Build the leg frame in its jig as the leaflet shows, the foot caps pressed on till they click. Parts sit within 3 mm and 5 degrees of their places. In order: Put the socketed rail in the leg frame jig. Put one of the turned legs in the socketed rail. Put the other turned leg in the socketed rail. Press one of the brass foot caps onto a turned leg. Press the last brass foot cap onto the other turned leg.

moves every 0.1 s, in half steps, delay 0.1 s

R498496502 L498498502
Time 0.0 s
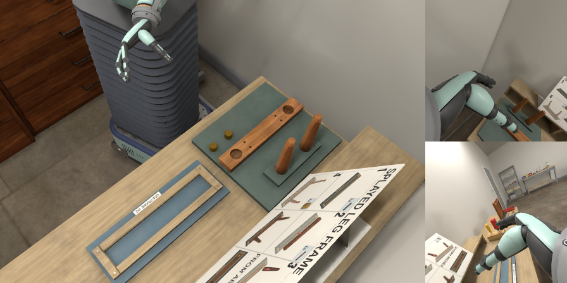C557 R468651396549531418414501449081t513490603i518589604m503589605e417590432 L544662481501539408402482491080t513510603i518411604m503411605e550609577

R498496502500500498500
R496492496500504488500
R492486488500510470500
R488480478503516450500e466516484
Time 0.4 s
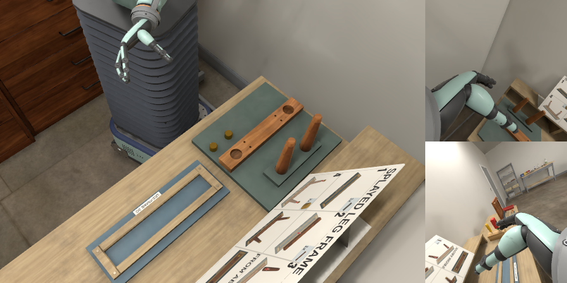C557 R468650395549527417413507451081t513490603i518589604m503589605e416590432 L544662481501539408402482491080t513510603i518411604m503411605e550609576

R484476470503524432500e452526475 L498496502
R478474462503530414500e446534471
R475478456505538398500e438546467
R473486452509546386500e438560463
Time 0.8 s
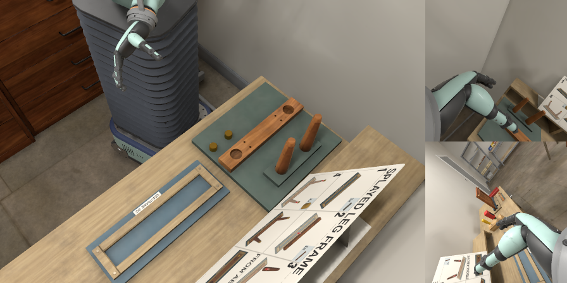C557 R465646388543507410419548465081t513490603i518589604m503589605e406596427 L544662481501539408402482491080t513510603i518411604m503411605e550609577

R473500450513552376500e440576459
R479514452518560368500e449590455
R492532458524566364500e465602454
R514550466532572362500e485614452
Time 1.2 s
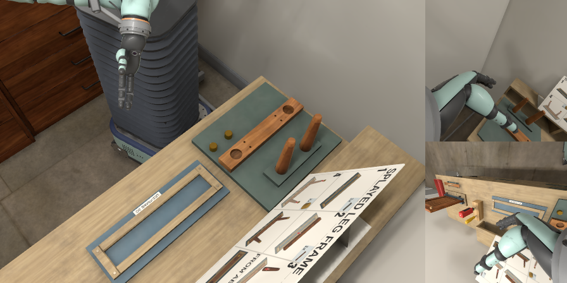C557 R458647375495497400500600498081t513490603i518589604m503589605e393612418 L544662481501539408402482491080t513510603i518411604m503411605e550609577

R542562478542576364500e505622454
R572568495551576371500e530632456
R596570509555576385500e556632463
R608576523551572409500e584626471
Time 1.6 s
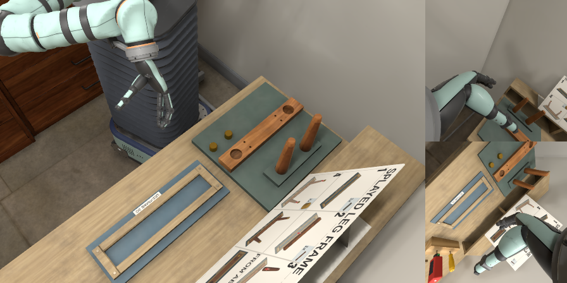C557 R469663371464555424585553497081t513490603i518589604m503589605e394639407 L544661481501539408402482491080t513510603i518411604m503411605e550609577

R616578539545566433500e602618483
R625570557541560448500e618606497
R633556574536554456500e626590511
R633540588530548462500e626574525
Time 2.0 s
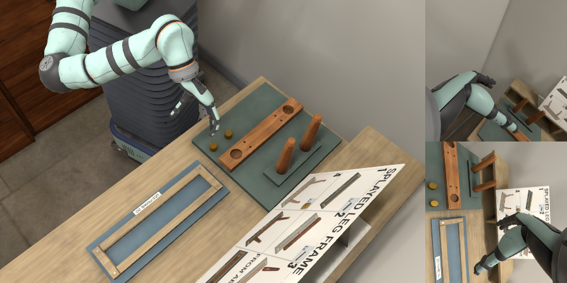C557 R496681382472590468591515462081t513490603i518589604m503589605e416664403 L544662481501539408402482491080t513510603i518411604m503411605e550609577

R625526597524542466500e622556533
R615512599520534470500e612540539
R599502597516528476500e600528541
R581494587512522480500e584516541
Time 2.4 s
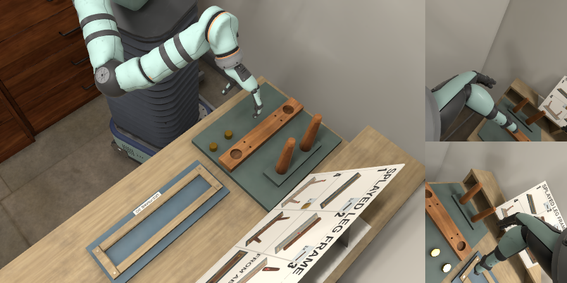C557 R524687403489599492578504438081t513490603i518589604m503589605e443676410 L544662481501539408402482491080t513510603i518411604m503411605e550609576

R563492575510518482500e566510537
R543490556506512486500e546506529
R524492536502508492500
R510494516502504496500
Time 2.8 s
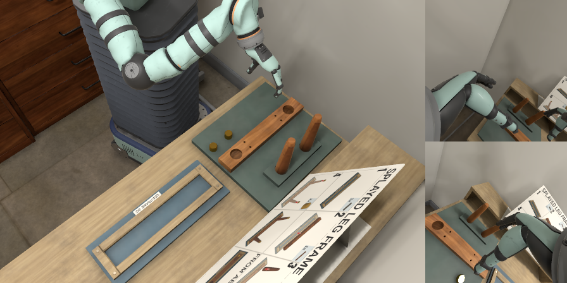C557 R537686418499600499570500429081t513490603i518589604m503589605e458678418 L544662481501539408402482491080t513510603i518411604m503411605e550609576

hold
hold
R496498502
hold
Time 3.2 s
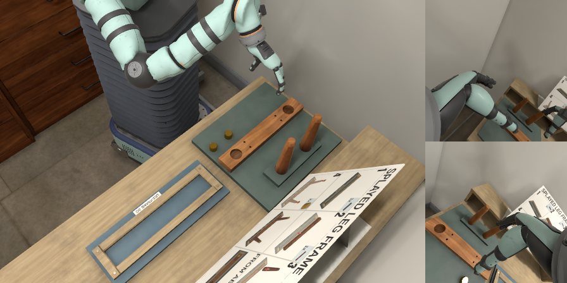C557 R538686419500600500569500428081t513490603i518589604m503589605e459678419 L544662481501539408402482491080t513510603i518411604m503411605e550609577

R498500502t500503501i500497501m500497500
R500514498t500505501i500495501m500495500
R502532496m500495500
R506556494t500504500i500496500m500495500
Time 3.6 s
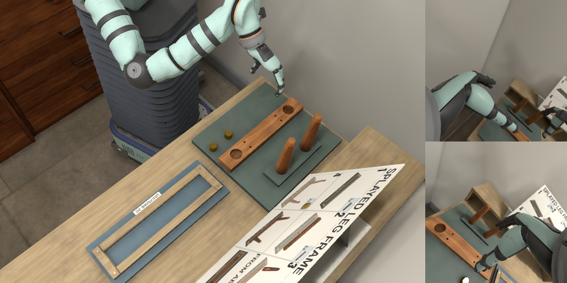C557 R539689419500600500569500428079t513493604i518585605m503586605e459679419 L544662481501539408402482491080t513510603i518411604m503411605e550609577

R508576490t500510501i500494501
R510590488t500502500i500499500
R510596488t500499500
R510590488
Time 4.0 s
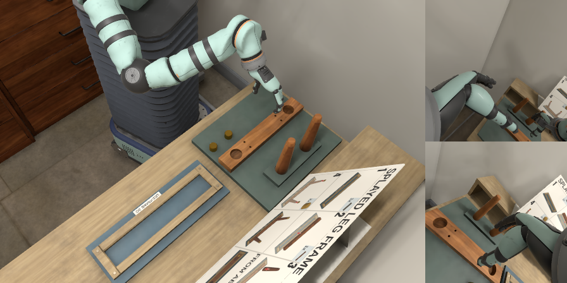C557 R541707416499600500569501428070t513499605i518581606m504582605e455686421 L544662481501539408402482491080t513510603i518411604m503411605e550609577

R508578490
R504556494
R502534498
R500514500
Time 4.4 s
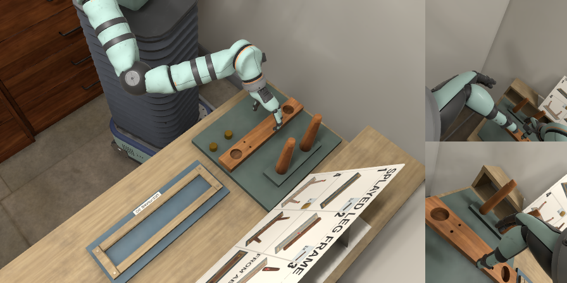C557 R543722414500600500569500428073t513496605i518582605m504582605e453691423 L544662481501539408402482491080t513510603i518411604m503411605e550609576

hold
hold
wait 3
R498494502
hold
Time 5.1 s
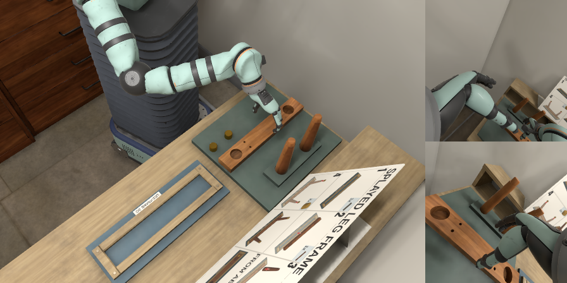C557 R543724414500600500569500428073t513496605i518582605m504582605e453692423 L544662481501539408402482491080t513510603i518411604m503411605e550609577

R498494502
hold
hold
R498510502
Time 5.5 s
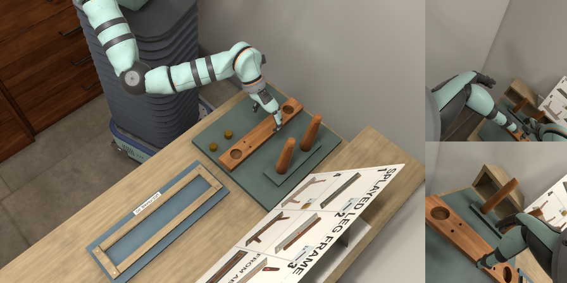C557 R543723414500600500569500428073t513496605i518582605m504582605e453691423 L544662481501539408402482491080t513510603i518411604m503411605e550609577

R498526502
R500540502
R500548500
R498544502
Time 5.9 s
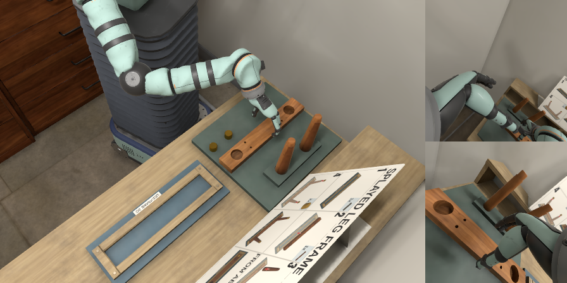C557 R543731414500600500569500428073t513496605i518582605m504582605e452693425 L544662481501539408402482491080t513510603i518411604m503411605e550609577

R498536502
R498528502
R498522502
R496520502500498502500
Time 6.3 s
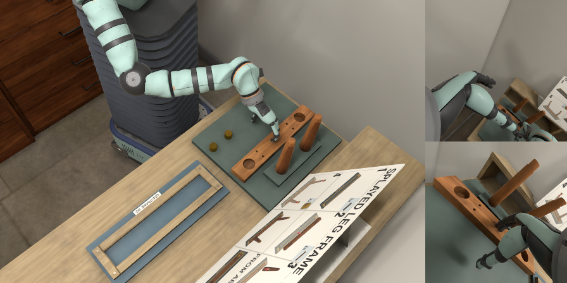C557 R543737414501600499569499428073t513496605i518582605m503582604e452695426 L544661482501539408402482491080t513510603i518411604m503411605e550609576

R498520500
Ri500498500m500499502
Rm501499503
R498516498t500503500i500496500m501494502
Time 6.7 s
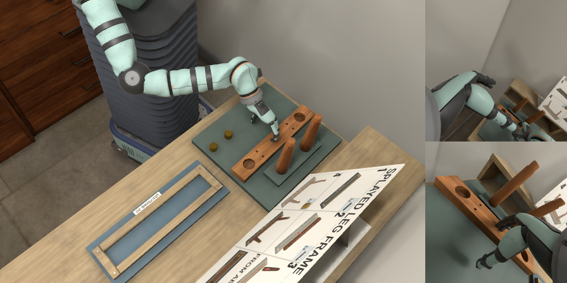C557 R543737414502600497570496428074t513496605i517583605m503583603e451696427 L544661482501539408402482491080t513510603i518411604m503411605e550609576

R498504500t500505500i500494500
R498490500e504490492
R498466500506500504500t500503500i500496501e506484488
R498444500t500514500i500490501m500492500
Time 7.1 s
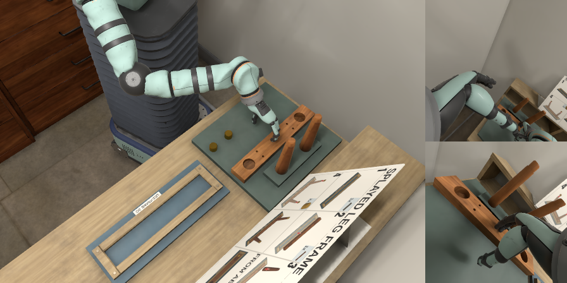C557 R543736414500600498570498428065t513501605i517578605m504579605e452695426 L544662481501539408402482491080t513510603i518411604m503411605e550609576

R506440496t500501500i500499500m500499500
R516452486502498502500
R530484472504498504500
R538514462504498502500
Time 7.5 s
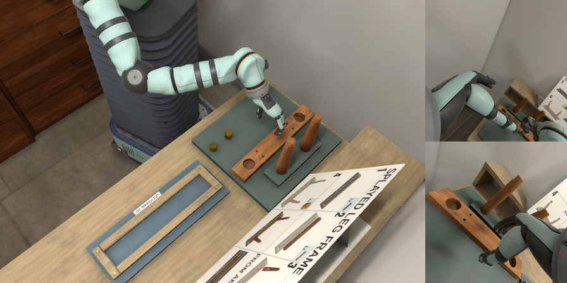C557 R546726411499600500570501429059t513504605i517575605m504576605e454691424 L544661482501539408402482491080t513510603i518411604m503411605e550609577

R530536472504498500500
R514548486
R504544496
R498534502498500500500
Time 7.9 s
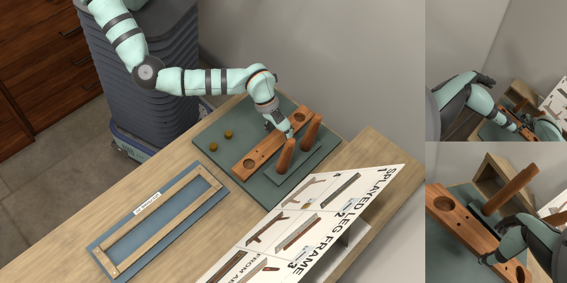C557 R552735406498600503571504430061t513503605i517576605m504577605e461688426 L544662481501539408402482491080t513510603i518411604m503411605e550609576

R496528504
R496524502
R498512502
R496502502
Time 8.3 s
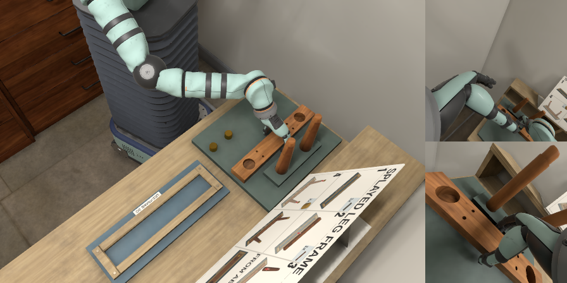C557 R552741406498600502571503430061t513503605i517576605m504575605e461690428 L544661482501539408402482491080t513510603i518411604m503411605e550609577

R496502502
R498502500
R498506500
R498508500m499502500
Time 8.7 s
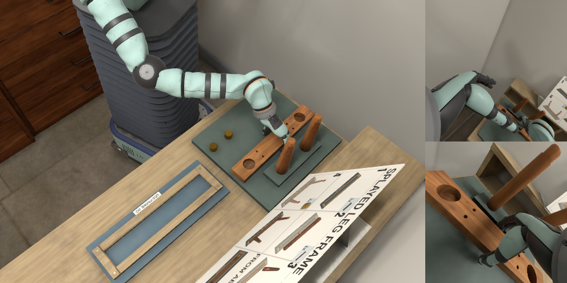C557 R551741406498600502571503430061t513503605i517576605m504575605e461691428 L544661482501539408402482491080t513510603i518411604m503411605e550609577

R498508500m499503500
hold
Rm500503501
hold
R498504498
R498494498502498500500
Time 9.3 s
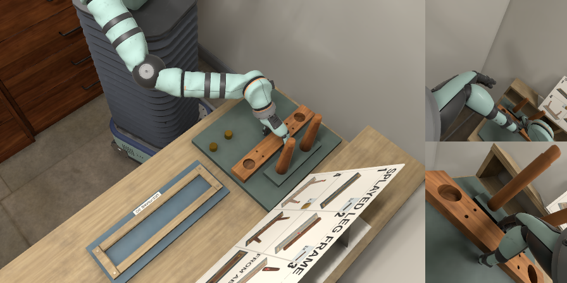C557 R551741407499600501571502430061t513502605i517576605m503576605e461691428 L544661482501539408402482491080t513510603i518411604m503411605e550609576

R498486498500498500500
R500486498500500500500
R498492500m501503500
R496498502
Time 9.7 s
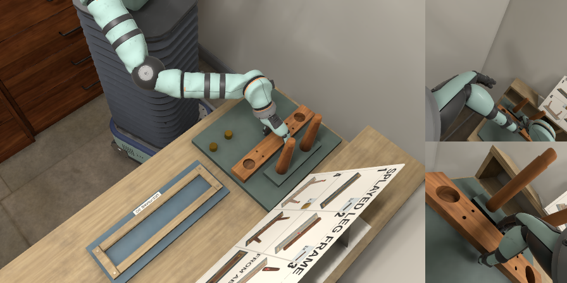C557 R552740406499600501571501430061t513502605i517576605m503577606e460691428 L544662481501539408402482491080t513510603i518411604m503411605e550609577

R498504502
Rm500501500
hold
hold
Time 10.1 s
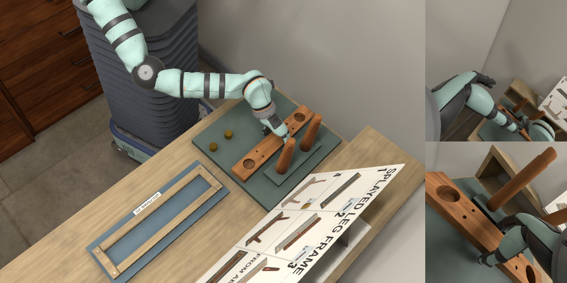C557 R551741406499600501571501430062t513502605i517576605m504577606e460691428 L544661482501539408402482491080t513510603i518411604m503411605e550609577

R498492502500500500500
R498484504498500500500
Rm500500499
R498496502m500499500
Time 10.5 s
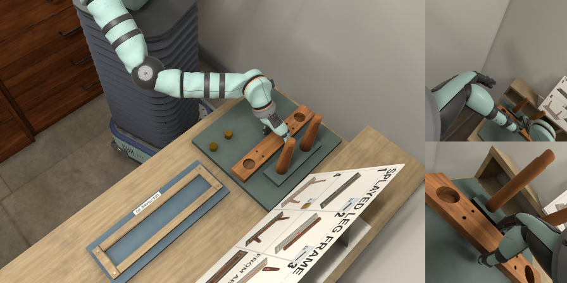C557 R551739406499600500571501430062t513502605i517576605m504578606e460691428 L544662481501539408402482491080t513510603i518411604m503411605e550609577

R498502502
R498504502m500499500
R498502502
hold
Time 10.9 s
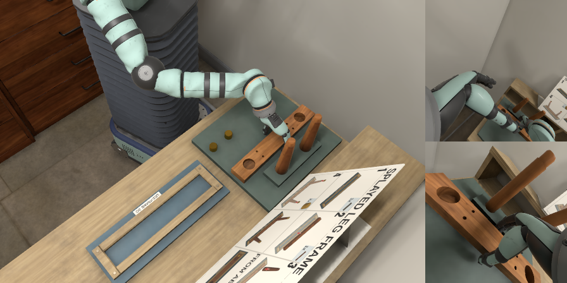C557 R551740406499600500571501430062t513502605i517576605m504577606e460691428 L544661481501539408402482491080t513510603i518411604m503411605e550609577

hold
hold
Rt500504500i500494500m500495500
hold
Rt500504500i500494500m500495500
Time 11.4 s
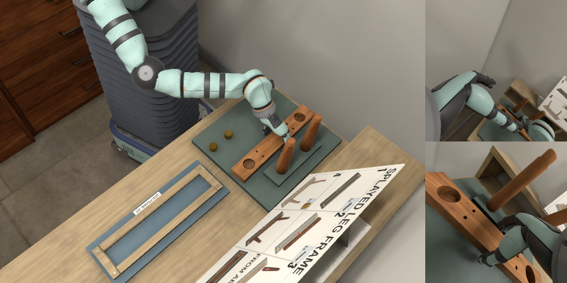C557 R551740406499600500571501430060t513503605i517575605m504576605e460691428 L544662481501539408402482491080t513510603i518411604m503411605e550609577

Rt500504500i500499500m500495500
Rt500504500m500495500
Rt500504500m500498500
Rt499500500i500499500
Rt500508499i500493500m500497499
Rt501517498i500488499m500493499
Rt501522496i500485498m500491498
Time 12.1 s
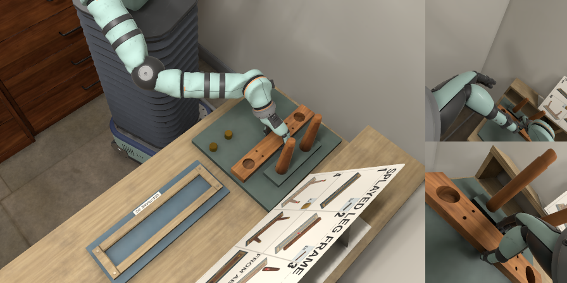C557 R551740406499600500571500430049t513509605i517570605m504570605e460691428 L544662481501539408402482491080t513510603i518411604m503411605e550609577

Rt501521497
Rt501522496i500485498m500490498
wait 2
R498488502
R498474502
R492458496e494486484
R480446490e484484476
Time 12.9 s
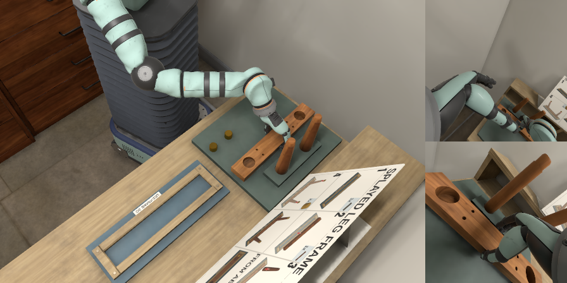C557 R551737406499600500571500430046t513510604i518569605m504569605e460691427 L544662481501539408402482491080t513510603i518411604m503411605e550609577

R460452476e466490472
R438472457e446496467
R423488445502502498500e432500465
R417496441e426498467
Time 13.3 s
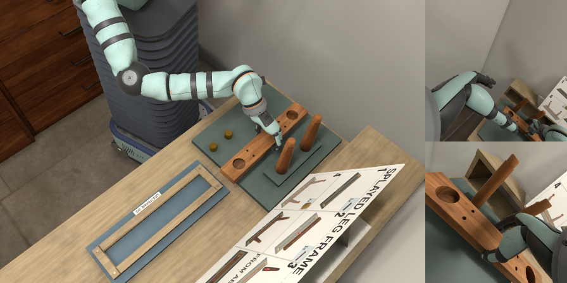C557 R541730399500600500571500430046t513510604i518569605m504569605e452689421 L544662481501539408402482491080t513510603i518411604m503411605e550609577

R417498441e426494469
R417498441e428490473
R417498443500502500500t502523496e430488477
R417496443
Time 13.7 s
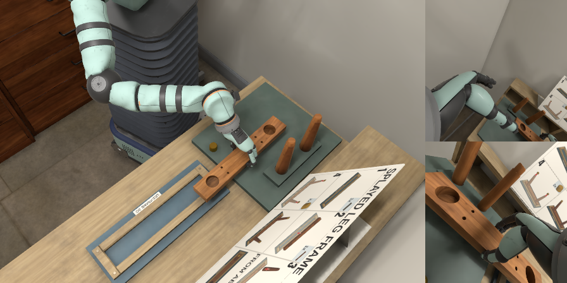C557 R525731387501600501571500429046t513510604i518569605m504569605e434688414 L544662481501539408402482491080t513510603i518411604m503411605e550609577

R417498443
R419498443
R419498441502502500500
R417496441
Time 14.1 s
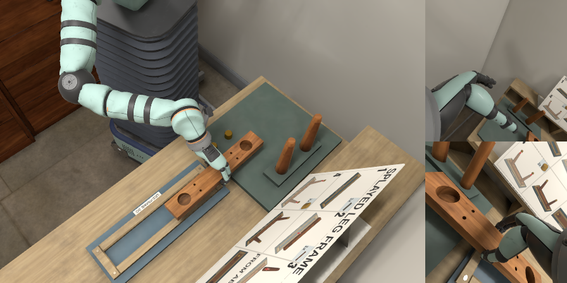C557 R505731372501600501570500429046t513510605i518569605m504569605e418684411 L544662481501539408402482491080t513510603i518411604m503411605e550609577

R417496443
R419498445
R419496445500502500500
R419496445
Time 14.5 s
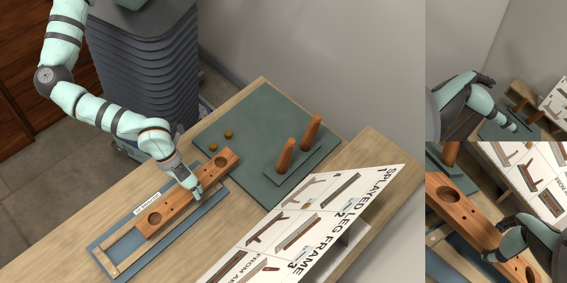C557 R487732359501600502570501428046t513510605i518569605m504569605e406678409 L544662481501539408402482491080t513510603i518411604m503411605e550609577

R427500449
R440506457500502500500
R458510472
R476516488
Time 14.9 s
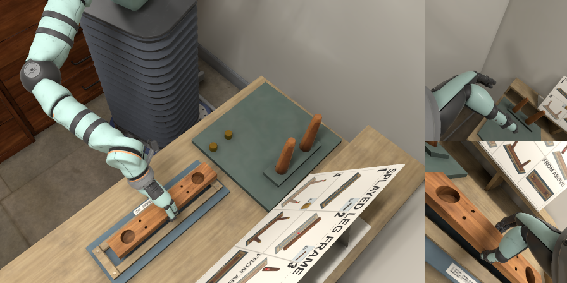C557 R472734348502600503569501427046t513510605i518569605m504569605e399675410 L544662481501539408402482491080t513510603i518411604m503411605e550609577

R490514498
hold
R500496502
hold
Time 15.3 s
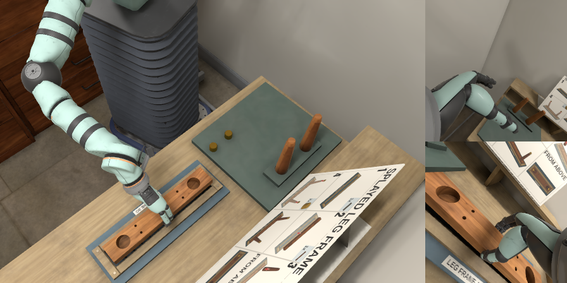C557 R470737347502600503569501427046t513510605i518569605m504569605e399676410 L544662481501539408402482491080t513510603i518411604m503411605e550609577

hold
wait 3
R500492506
hold
hold
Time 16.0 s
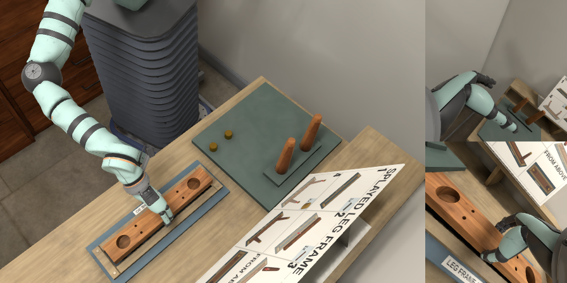C557 R470737347501600502569501427046t513510605i518569605m504569605e399676410 L544662481501539408402482491080t513510603i518411604m503411605e550609577

hold
R500496502
R500502502
R500504502
R500504502498498500500
